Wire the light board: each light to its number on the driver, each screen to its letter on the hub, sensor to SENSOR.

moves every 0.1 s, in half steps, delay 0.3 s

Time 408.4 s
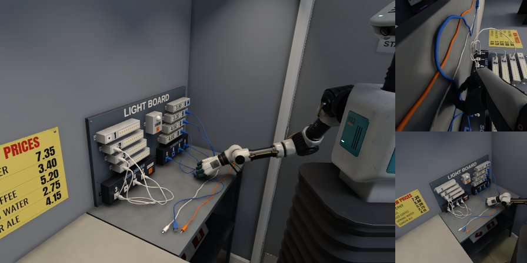C522 R509673531437564545439497421007t514532624i515562626m507545563r490543556l478541551e627615516

Rt501498500m500500504r500499504
Ri501499500m499500507l500500502
Ri500499500r500500502l501501503
R502494496m500500505r500500502
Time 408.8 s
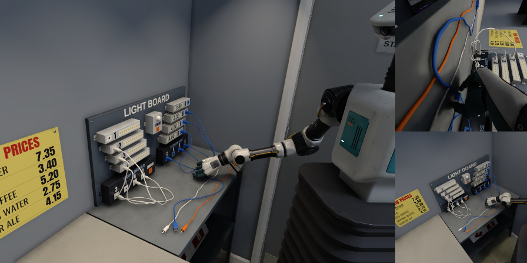C522 R509673531437564545439497421016t514525624i515568625m507544567r490540560l478539555e627615516

R502490496r500500502
R502480496r500500502l500500502
R502466496t500502500r500500502
R504452495r500500502
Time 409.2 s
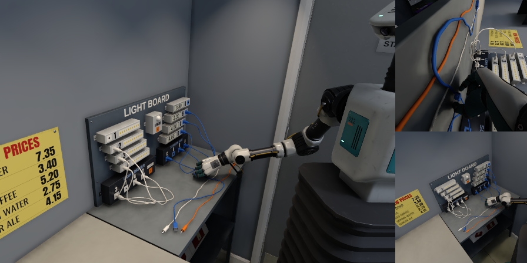C522 R510673531437564545439497421016t515524624i515568625m506543573r490540563l479540558e627615516

R507438494
R505442494496504500500
R500460496487514499500
R494480495477526498500
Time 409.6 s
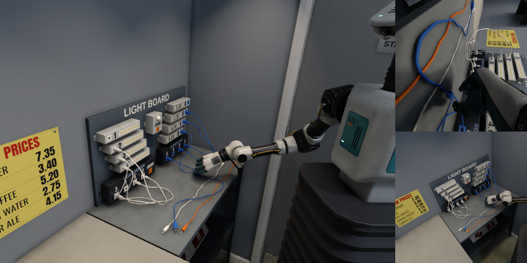C522 R510667530437564545439497421015t515526624i515568625m507543574r490540566l478540560e629612519

R489486495468536499500
R489486495465542500500
R491486496462544501500
R493486497464546501500
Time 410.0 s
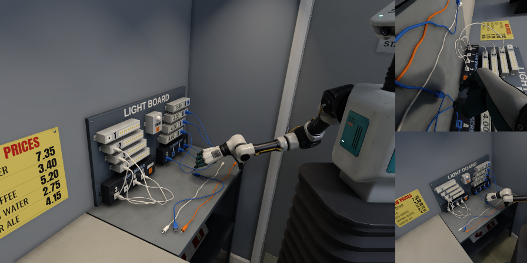C522 R510660530443569545431489429014t515526624i515568625m507543574r490540566l478540560e631609522

R493488497463546503500
R495488498465546504500
R495490498466546507500
R496492498466546507500
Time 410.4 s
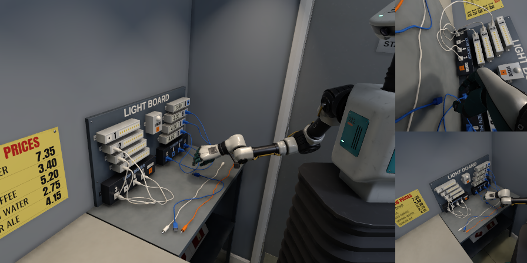C522 R509658529456579542413474457014t515526624i515568625m507543574r490540566l478540560e629613518

R498494499465548509500
R500494500466548511500
R504496500468548512500
R506500501470546513500
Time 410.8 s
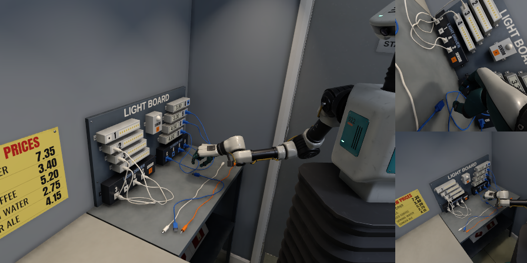C522 R508657529464587535407464492014t515526624i515568625m507543574r490540566l478540560e628617513

R506500501470546513500
R507500499470548513500
R507500499471548516500
R509502500471548516500
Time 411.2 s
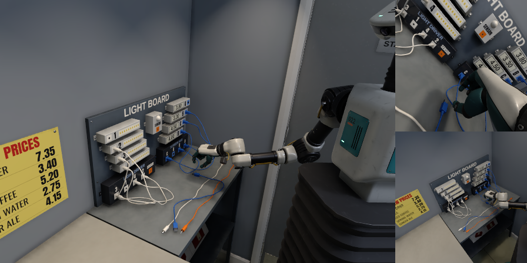C522 R509657529466590527414459530014t515526624i515568625m507543574r490540566l478540560e627620509

R511506500473546516500
R511506500473546516500
R513508499472548518500
R513508499472548518500
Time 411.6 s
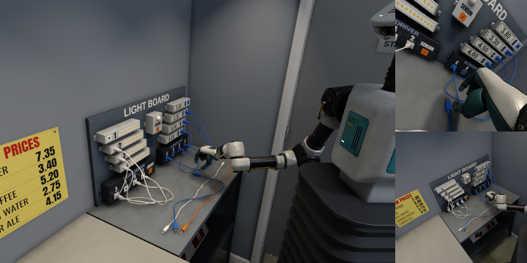C522 R511658529464591520433460563014t515526624i515568625m507543574r490540566l478540560e625624503

R513508499474548519500
R512510497475546517500
R512510497475546517500
R513510495474548519500
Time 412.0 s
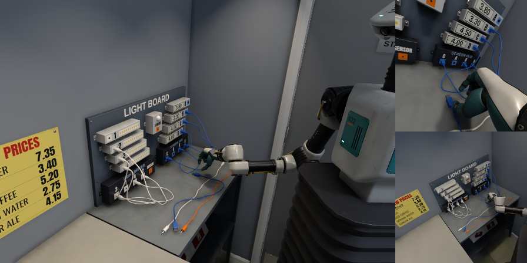C522 R513660530458590515462468587014t515526624i515568625m507543574r490540566l478540560e623627497

R515510496476550520500
R517514492476548520500
R517514492477548518500
R515514491479544517500
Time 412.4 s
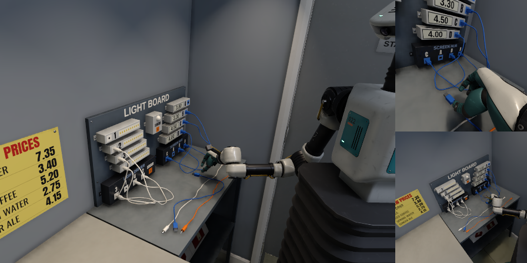C522 R516662529451586514496482598014t515526624i515568625m507543574r490540566l478540560e621629492

R511510494483536514500
R507506494489524510500
hold
hold
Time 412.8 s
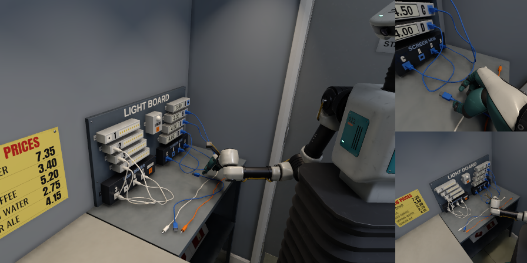C522 R518665528446582518528498596014t515526624i515568625m507543574r490540566l478540560e617631487

hold
R477504507501502498500
R456512515501504498500
R454522514
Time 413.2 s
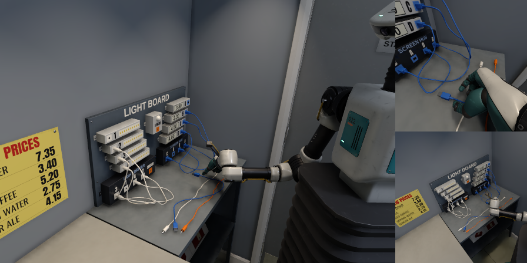C522 R519666528444581519535502593014t515526624i515568625m507543574r490540566l478540560e616631486

R469528510500502500500
R485528504
R493520501
R501512498
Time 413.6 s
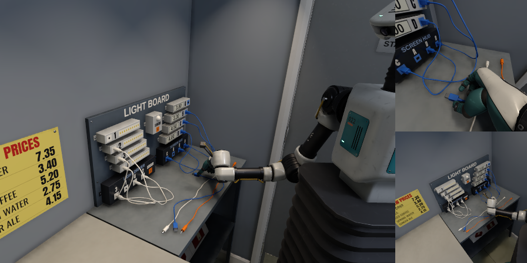C522 R512670531445581520537502593014t515526624i515568625m507543574r490540566l478540560e609630485

hold
hold
Rt500507499i500494499m500500499r500500499l500500499
Rt501517495i502484495m500500497r500500497l500500498
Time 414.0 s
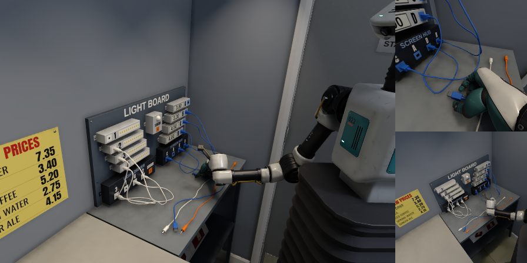C522 R511673531445581521537502593014t515526624i515567625m507543574r490540566l478540560e606630484

Rt502527490i504474490l501500497
Rt502525490i504476490m500500497r500500497
Rm500500497r500500497l501501498
Ri503477490m500500497l501500498
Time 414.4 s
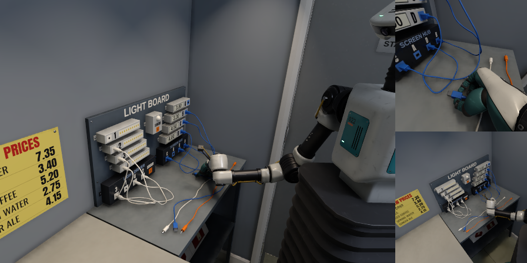C522 R511673531445581521537502593003t516534623i516560623m507544572r490540564l478540558e606630484

Ri502476489m500500497r500500497l500500498
Rm500500497l500500498
R501498498m500500497r500501497l500500498
R502492496
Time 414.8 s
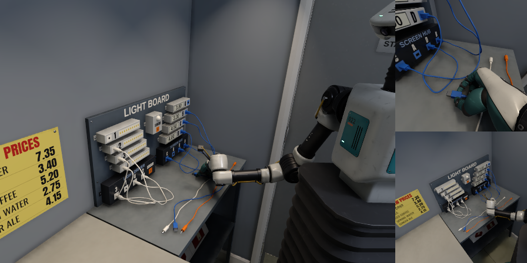C522 R511673531445581521537502593001t517535622i519560624m507544568r490540561l479540555e606630484

R502482496t502523490m500500497r500501498l500501498
R501470498t502520492i503479492m500501498r499501498
R500462500t501512496i502487496m500501498l500501498
R501472498t501507498i501492498
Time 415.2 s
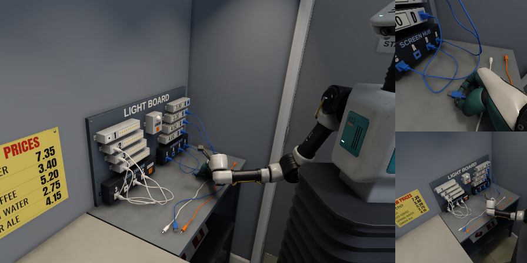C522 R511673531445581520537502593002t516535623i516560624m507544565r490541558l479540553e606630484

Ri502491497r500501499l500501499
Rr500502499
R501496498t501511497i502488496
hold
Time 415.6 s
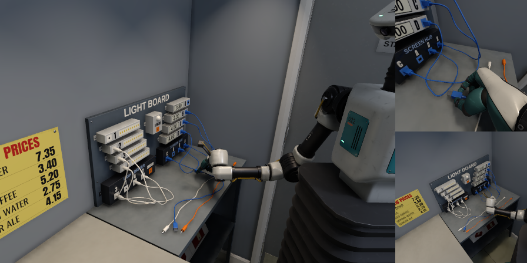C522 R511668531445581520537502593003t516534623i516561624m507545563r490542556l478541551e606630485

R503482499502502501500
R504460500505506502500
R508438501506510505500
R511430500506510505500
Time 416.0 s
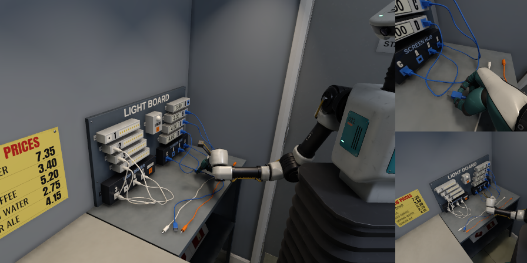C522 R511668531445581521538502593003t516534623i516560624m507545563r490543555l478542551e607630485

R509444500505508504500
R504468500
R503490499502502501500
R501496498
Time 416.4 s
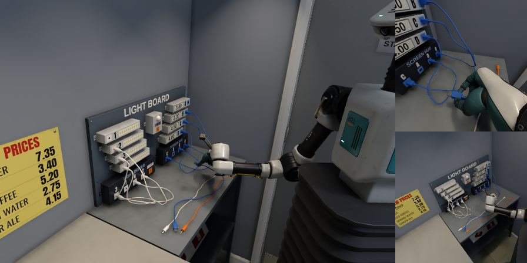C522 R512657532444579527543499590003t516534623i516560624m507545563r490543555l478542551e607629486

hold
hold
hold
B503497500
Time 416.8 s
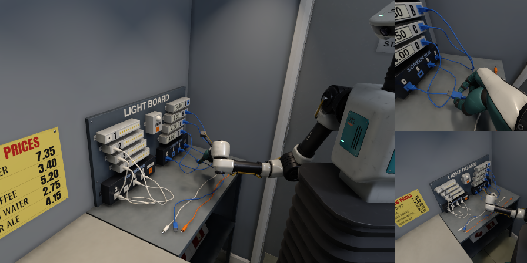C522 R512655532444578528544499590003t516534623i516560624m507545563r490543555l478542551e607629486

B511488500
B521478500
B526473500
R488506508 B523476500
B513486500
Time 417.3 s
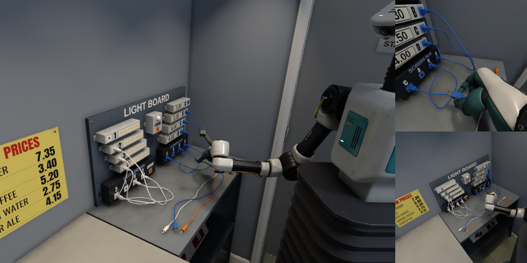C522 R511653534444577529544499590003t516534623i516560624m507545563r490543555l478542551e605629487

hold
hold
hold
hold
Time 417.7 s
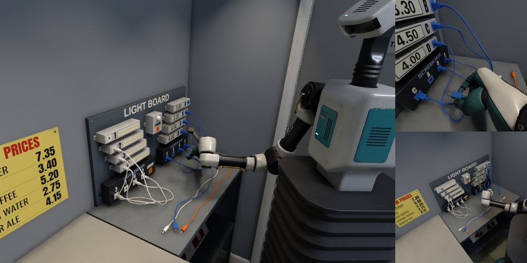C522 R499656544445579528544499590003t516534623i516560624m507545563r490543555l478542551e595629496

hold
hold
hold
hold
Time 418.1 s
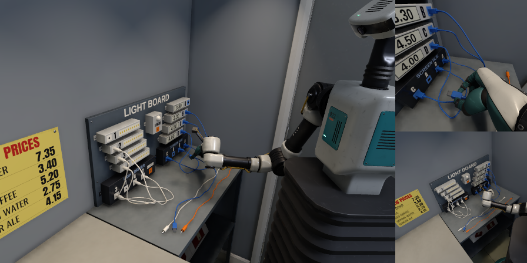C522 R502654541444578529544499590003t516534623i516560624m507545563r490543555l478542551e596629495

hold
hold
hold
hold
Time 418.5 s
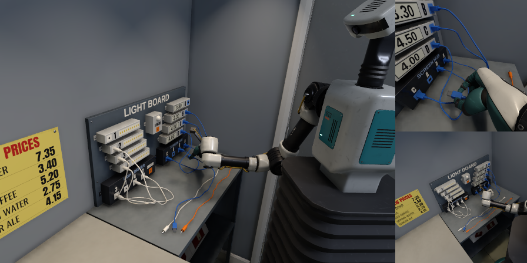C522 R501655542444578528544499590003t516534623i516560624m507545563r490543555l478542551e595629496

R488498512
R475498526500502500500
R459498543500504500500
R451500550500504500500
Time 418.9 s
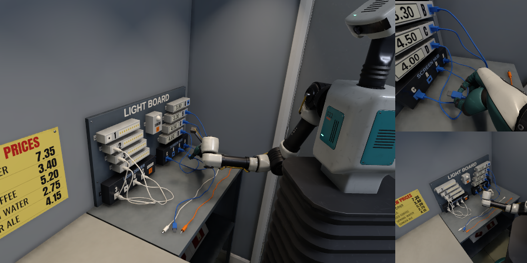C522 R501655542444578528544499590003t516534623i516560624m507545563r490543555l478542551e596629496

R447504555500504500500
R451510555t502514495i502486495
R462518551t502517494i503483494
R474526543t502520493i503480493
